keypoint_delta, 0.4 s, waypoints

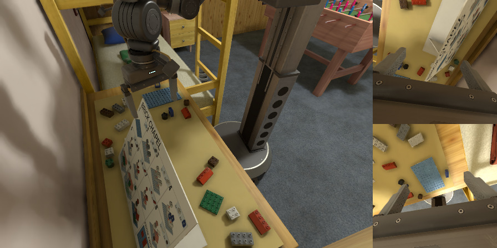R -264 366 873, 0 100 0, -24 0 97, 110. L -90 333 397, 3 100 -4, -82 1 -57, 110. Base. Camera 665, -1 72 69, 100 1 0

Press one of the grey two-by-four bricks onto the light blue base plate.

R500500501 L480509485471498547514500434
